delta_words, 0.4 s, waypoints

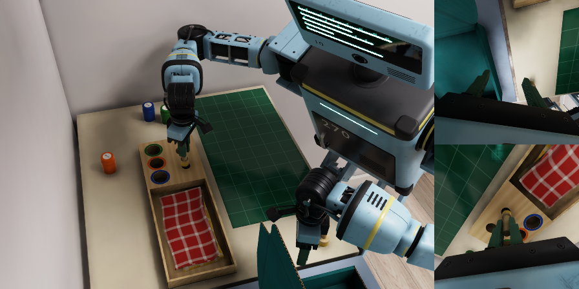R -91 964 980, -1 100 0, -38 0 -93, 13. L 209 936 625, -1 100 0, 15 0 99, 69. Base. Camera 1066, 0 69 72, 100 -1 0

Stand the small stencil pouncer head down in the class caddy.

R right 4 down 16 tipright 1 close 13 B500500500
